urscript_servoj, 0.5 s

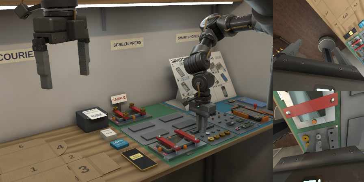R joints 83 38 -124 121 -59 -23 -72, 370 -269 892, -1 0 -100, 86 -50 0, 17. L joints 137 38 -133 99 -75 33 141, 516 366 1259, 0 0 -100, 0 -100 0, 110. Torso joints 864. Base. Camera 133 802 1391, 43 -85 -29, -90 -44 -3
servoj([1.4471, 0.6614, -2.1578, 2.1108, -1.0290, -0.4050, -1.2501]) # right
rq_move(216) # right
servoj([2.3972, 0.6687, -2.3226, 1.7251, -1.3081, 0.5833, 2.4631]) # left
rq_move(0) # left
set_torso([0.864])
set_base([0.000, 0.000, 0.0000])

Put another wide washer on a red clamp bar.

servoj([1.5350, 0.5451, -2.1047, 1.9393, -1.0624, -0.2131, -1.2696]) # right
rq_move(229) # right
servoj([2.3997, 0.6681, -2.3213, 1.7273, -1.3095, 0.5844, 2.4652]) # left
set_base([0.000, 0.000, 0.0003])
